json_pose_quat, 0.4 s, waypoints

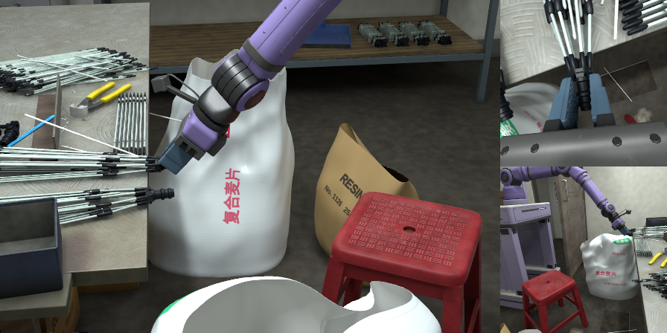R 1105 -152 724, 62 -12 -77, -19 -98 0, 18. Camera 1105 1005 1299, -10 -88 -46, -99 12 0
{"arm": {"position": [1.105, -0.152, 0.724], "rotation": [0.033, 0.937, -0.088, 0.336], "gripper": 0.018}}

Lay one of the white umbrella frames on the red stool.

{"arm": {"position": [1.055, -0.144, 0.726], "gripper": 0.000}}
